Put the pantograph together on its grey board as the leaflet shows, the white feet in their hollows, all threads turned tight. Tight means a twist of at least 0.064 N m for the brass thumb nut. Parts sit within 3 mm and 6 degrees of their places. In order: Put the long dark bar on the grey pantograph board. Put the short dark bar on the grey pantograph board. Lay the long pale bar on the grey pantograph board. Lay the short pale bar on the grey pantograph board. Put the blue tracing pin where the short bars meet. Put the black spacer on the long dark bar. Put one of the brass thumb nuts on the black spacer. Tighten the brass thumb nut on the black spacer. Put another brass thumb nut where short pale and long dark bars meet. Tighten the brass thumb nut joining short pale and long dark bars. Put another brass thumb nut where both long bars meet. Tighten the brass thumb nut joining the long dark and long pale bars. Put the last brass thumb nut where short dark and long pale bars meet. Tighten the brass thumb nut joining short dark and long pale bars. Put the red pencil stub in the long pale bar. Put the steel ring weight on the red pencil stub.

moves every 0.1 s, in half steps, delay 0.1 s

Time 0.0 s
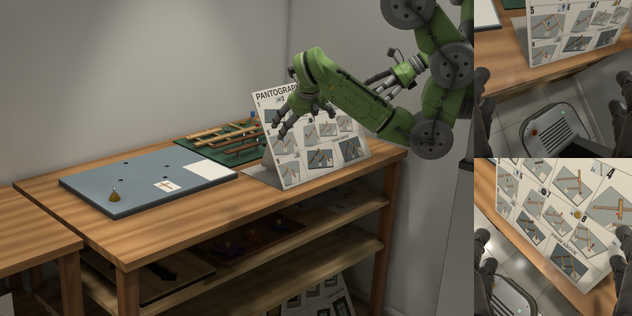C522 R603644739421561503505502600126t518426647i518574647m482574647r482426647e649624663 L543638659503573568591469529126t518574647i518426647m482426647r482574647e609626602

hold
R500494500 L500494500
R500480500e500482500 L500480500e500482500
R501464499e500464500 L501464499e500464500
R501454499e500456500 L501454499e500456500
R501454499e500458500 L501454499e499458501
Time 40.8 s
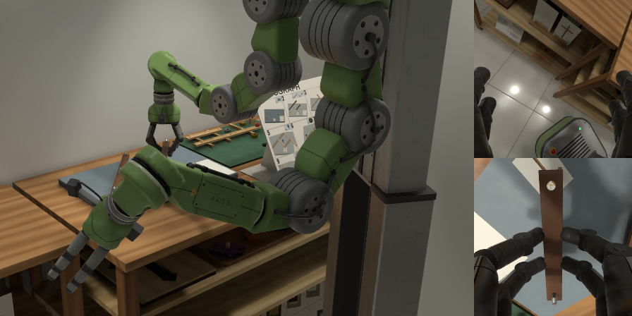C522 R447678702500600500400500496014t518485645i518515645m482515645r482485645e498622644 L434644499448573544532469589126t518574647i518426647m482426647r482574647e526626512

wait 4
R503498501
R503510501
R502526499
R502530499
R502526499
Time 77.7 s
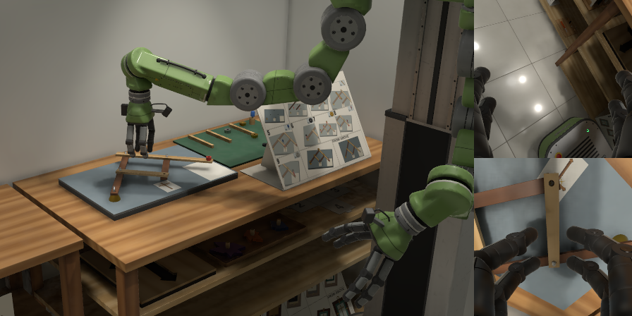C522 R432673688500600500486500401029t518477647i518522647m482523646r482477647e508625680 L552669527433573513484469594126t518574647i518426647m482426647r482574647e625651584

hold
R504494500e498500498 L502496500e500496500
R502486500e498492498 L502488500e500488500
R502474500e498480498 L504476500e500478500
R502464500e498470498 L504466500e498472498
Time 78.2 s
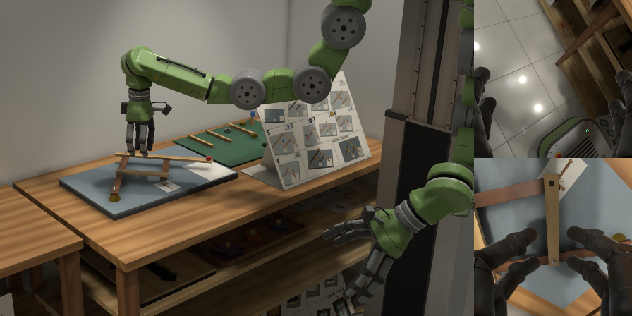C522 R432672688500600500486500401029t518477647i518522647m482523646r482477647e508624680 L551667527433573513484469594126t518574647i518426647m482426647r482574647e625649584

R504458500e498466500 L502460500e498470496
R504464500e498468500 L502464500e498470496
R502468500e498470500 L502470500e500470498
R502468500e498470500 L502470500e500470500
R502470500e498470500 L502472502e500470502
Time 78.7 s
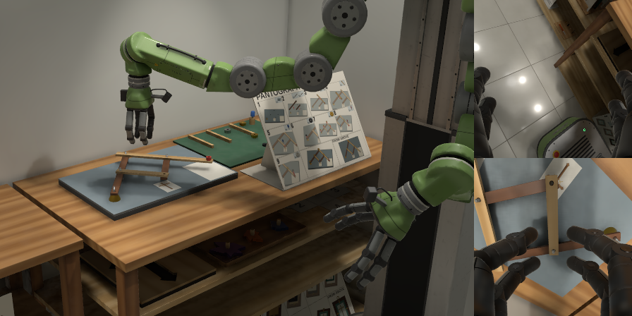C522 R432662688500600500486500401029t518477647i518522647m482523646r482477647e507616680 L551657527433573513484469594126t518574647i518426647m482426647r482574647e625641584

R502468502e500470500 L504470502e500470500
R504468502e500470500 L504470500e500472498
R504468500e500470498 L504470498e500472498
R504468500e498470498 L502468500e498470498
R502468500e498470498 L502468500e500470498
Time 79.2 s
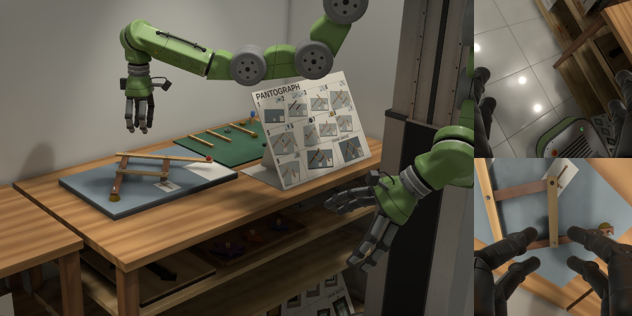C522 R432654688500600500486500401029t518477647i518522647m482523646r482477647e508607680 L552649527433573513484469594126t518574647i518426647m482426647r482574647e625633584

R502470500e498470498 L502470500e500470500
R502470500e498470498 L504472500e500470500
R502466500e498470498 L504470500e500470498
R504466500e500470498 L502470500e500472498
R504470500e500472498 L502470500e500470500
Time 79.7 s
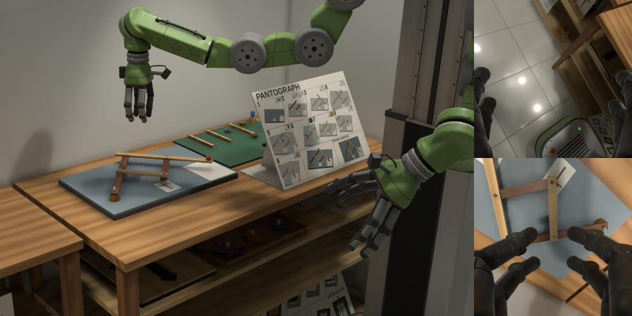C522 R432646688500600500486500401029t518477647i518522647m482523646r482477647e507599680 L552641527433573513484469594126t518574647i518426647m482426647r482574647e625625584

R504470500e498470498 L504470500e500470500
R502468500e498468498 L504470500e500470500
R502466500e498468498 L502468500e498470498
R504468500e498470498 L502468502e500470500
R504468500e500472498 L502470502e500470500
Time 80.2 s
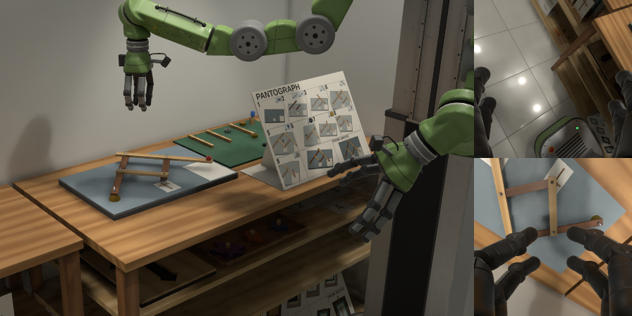C522 R432637688500600500486500401029t518477647i518522647m482523646r482477647e507591680 L551633527433573513484469594126t518574647i518426647m482426647r482574647e625617584

R504468500e498470498 L504470500e500470500
R502468500e498468498 L504470500e500470498
R502474500e500470498 L502474500e500472500
R504482500e502478498 L502484500e500476502
Le500490500
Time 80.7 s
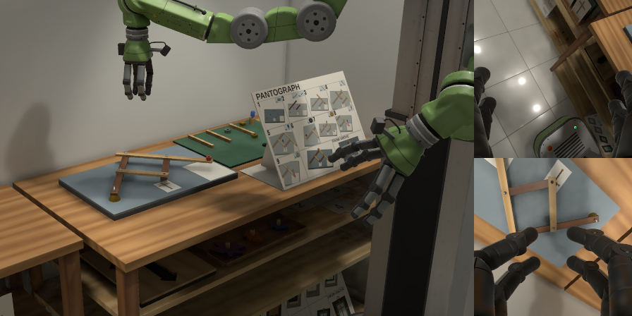C522 R432630688500600500485500401029t518477647i518522647m482523646r482477647e507583680 L551625527433573513484469594126t518574647i518426647m482426647r482574647e625608584

Re500498498 Le500498500
hold
R502496500
hold
B497500496
B486501483
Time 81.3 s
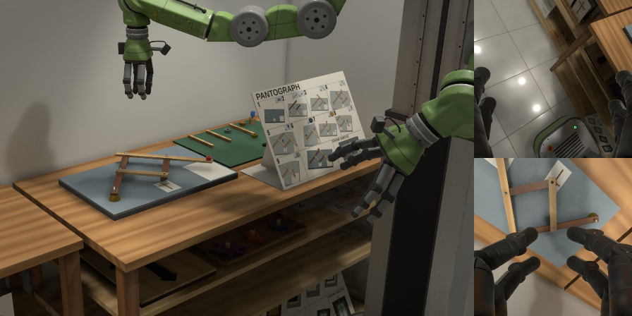C522 R432630688500600500486500401029t518477647i518522647m482523646r482477647e508581680 L551625527433573513484469594126t518574647i518426647m482426647r482574647e625607584

B472503466
B459506451
B452507442
B451506441
B456505448
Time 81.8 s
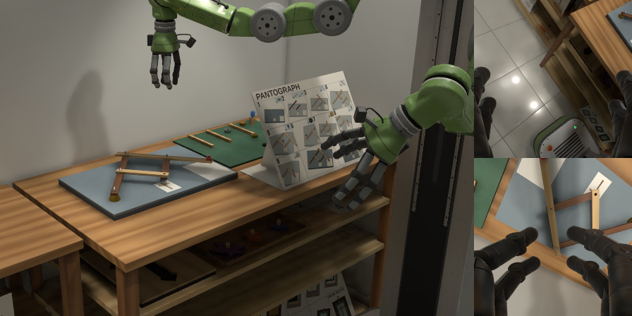C522 R452630723500600500472500404029t518477647i518522647m482523646r482477647e527582704 L548625547435573522497469595126t518574647i518426647m482426647r482574647e630607593

B468504462
B484503479
hold
hold
hold
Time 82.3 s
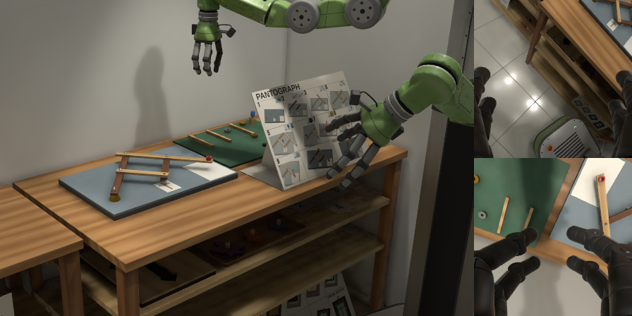C522 R476629750499600500461499408029t518477647i518522647m482523646r482477647e545581722 L550625564438573529509469595126t518574647i518426647m482426647r482574647e634607599

hold
hold
hold
hold
hold
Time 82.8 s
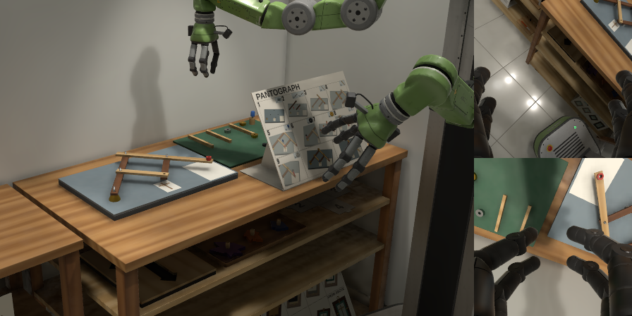C522 R475630750500600500461500408029t518477647i518522647m482523646r482477647e546581722 L549625564438573529508469595126t518574647i518426647m482426647r482574647e635607599

hold
R499500498
R508502510503502501500
R516504522503504503500
R526512538506510504500
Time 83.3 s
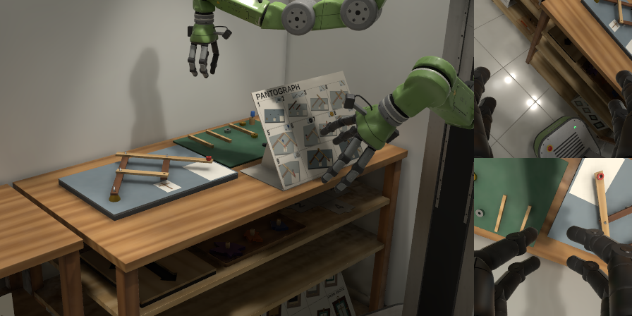C522 R474630750500600501460501408029t518477647i518522647m482523646r482477647e546582722 L548626563438573530508469595126t518574647i518426647m482426647r482574647e634607599

R531520553510514505500
R536528568513516508500
R540532579516520509500
R544536584517522511500
R547536587517520513500
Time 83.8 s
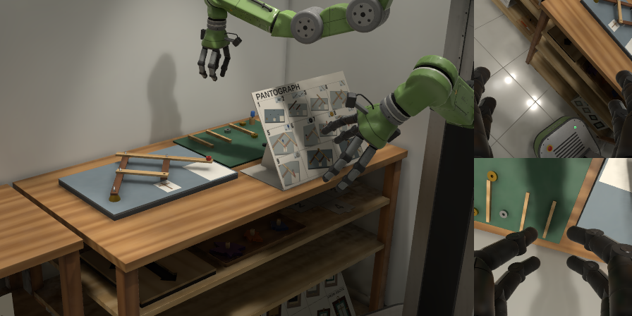C522 R482637766495599510448506415029t518477647i518522647m482523646r482477647e553589725 L548625563438573529508469595126t518574647i518426647m482426647r482574647e634607599

R547536587515520514500
R547536587515522514500
R547536587515522514500
R545536588516520516500
R544536586516520516500
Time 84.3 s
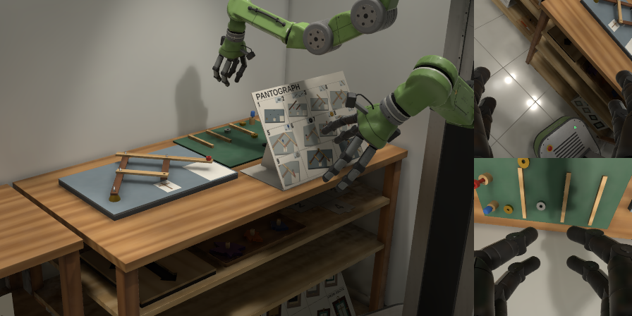C522 R494647791487596525431510428029t518477647i518522647m482523646r482477647e563598729 L548625563438573529508469595126t518574647i518426647m482426647r482574647e634607599

R544536586516520516500
R547538587517520518500
R547536587515520518500
R544534586515520518500
R541534583513518519500
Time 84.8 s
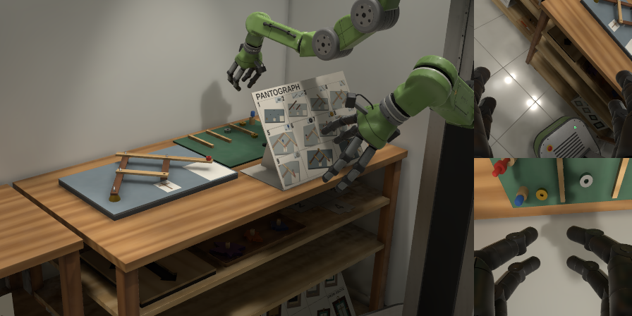C522 R506658815479589541418507444029t518477647i518522647m482523646r482477647e571602733 L548625563438573530508469595126t518574647i518426647m482426647r482574647e634607599

R538540567512514515500
R528542552508510512500
R519544530505508509500
R509540514504504505500
R503530503
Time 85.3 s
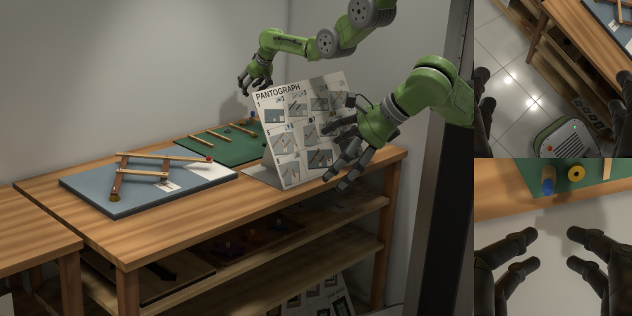C522 R514669832475583550411500454029t518477647i518522647m482523646r482477647e574603739 L548625563438573529508469595126t518574647i518426647m482426647r482574647e634607599

R503516501
hold
R502500499
hold
hold
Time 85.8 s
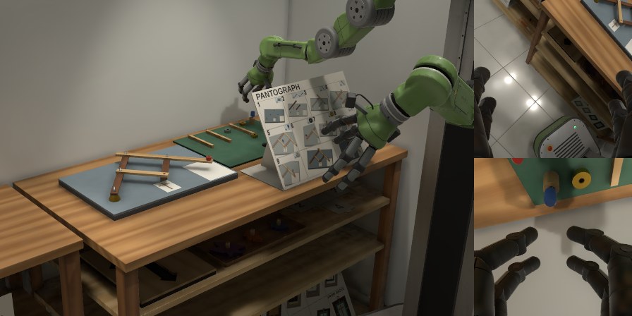C522 R514674833474582551411500455029t518477647i518522647m482523646r482477647e573603740 L548625563438573529508469595126t518574647i518426647m482426647r482574647e634607599

R504504499
R504514499
R504528499
R504536501
R504534499
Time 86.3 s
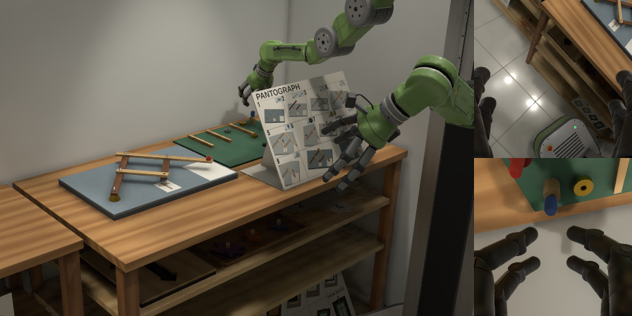C522 R514679833474582551411500455029t518477647i518522647m482523646r482477647e573603741 L548625563438573529508469595126t518574647i518426647m482426647r482574647e634607599

R504528499
R504524499
R504520499
R504514499
R502510499
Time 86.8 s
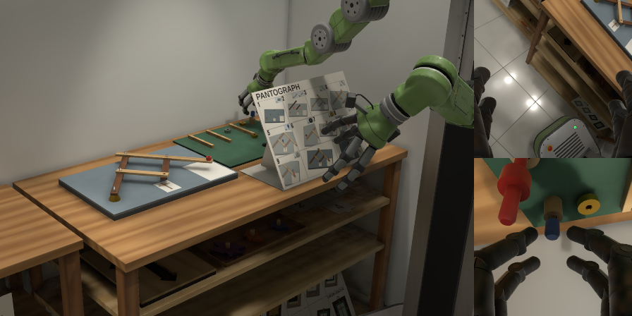C522 R515686833474582551411500455029t518477647i518522647m482523646r482477647e571601744 L548625563438573529508469595126t518574647i518426647m482426647r482574647e634607599

hold
hold
hold
Rt500505500i500495500m500496500r500505500
hold
Rt500505500i500494500m500496500r500505500
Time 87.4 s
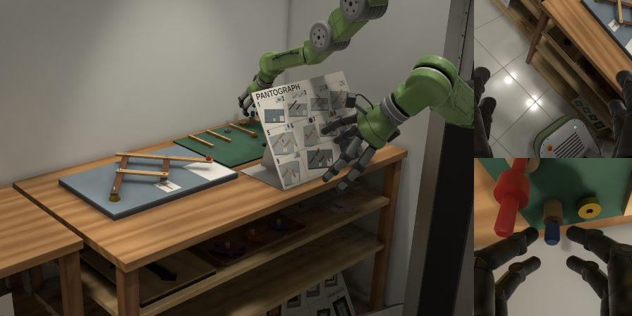C522 R515687833474582551411500455025t518479647i518521647m482522646r482479647e570600745 L548625563438573529508469595126t518574647i518426647m482426647r482574647e634607599

Rt500505500i500494500m500496500r500505500
Rt500505500i500494500m500496500r500505500
Rt500505500i500494500m500496500r500505500
Rt500503500i500497500m500496500r500505500
Rt500500499i500499499m500496500r500505500
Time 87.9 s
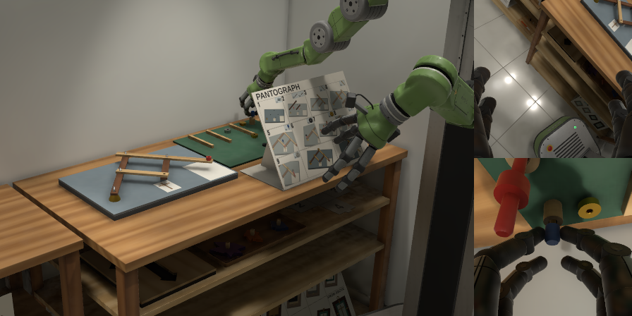C522 R515687833474582551411500455013t518486647i518514648m482516646r482486647e570600745 L548625563438573529508469595126t518574647i518426647m482426647r482574647e634607599

Rt500500499m500496500r500505500
Rm500496500r500505500
Rm500496500r500505500
Rm500496500r500505500
Rm500496500
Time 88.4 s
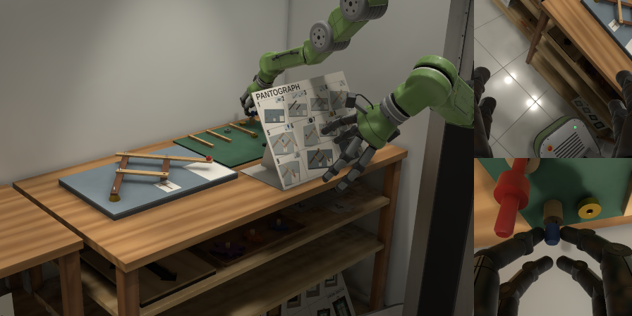C522 R515687833474582551411500455014t518485647i518515647m482510646r482493647e570600745 L548625563438573529508469595126t518574647i518426647m482426647r482574647e634607599

Rm500495500
Rm500495500
Rt500505498i500492497m500493497r500508496
Rt500513494i500480491m500482490r500520489
Rt500521490i500470484m500472482r500530481
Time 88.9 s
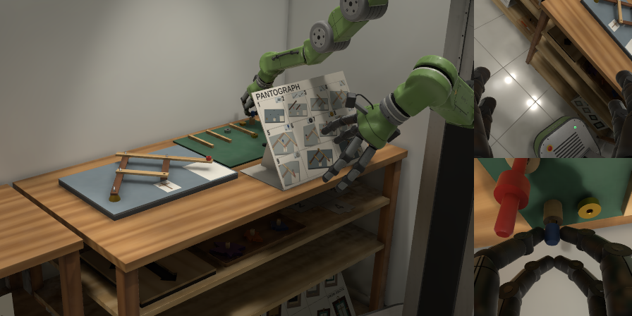C522 R515687833474582551411500455012t518486646i518514646m482507647r482495647e570600745 L548625563438573529508469595126t518574647i518426647m482426647r482574647e634607599

R504494499t500522489i500469483m500471481r500531479
R504486499i500470483
R502474499
R502458499
R502446499
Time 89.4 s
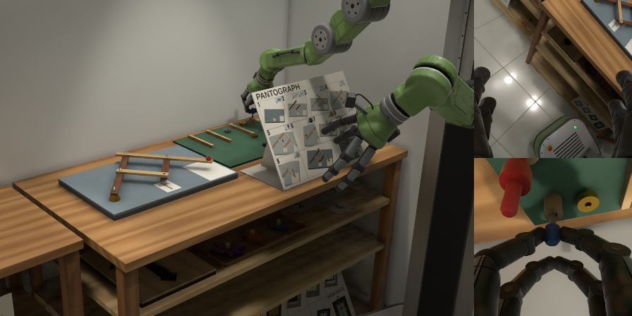C522 R515684833474582551411500455009t518487646i518512646m482506646r482496646e571601743 L548625563438573529508469595126t518574647i518426647m482426647r482574647e634607599

R502442499
R502448499
R502458499
R502470499
R502480499
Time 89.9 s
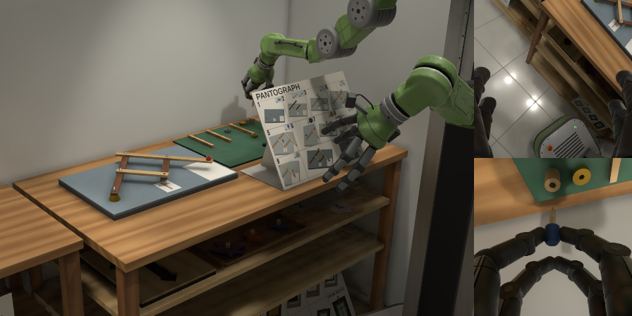C522 R515670833474582551411500455009t518487646i518512646m482506646r482496646e574603739 L548625563438573529508469595126t518574647i518426647m482426647r482574647e634607599

R502488499
hold
hold
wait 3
R504498501
hold
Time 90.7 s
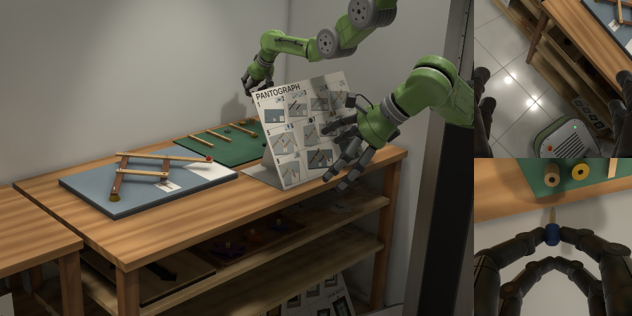C522 R514669833474582551411500455009t518487646i518512646m482506646r482496646e574603739 L548625563438573529508469595126t518574647i518426647m482426647r482574647e634607599

hold
hold
R499498490
R493498479499496498500
R484496461499492496500
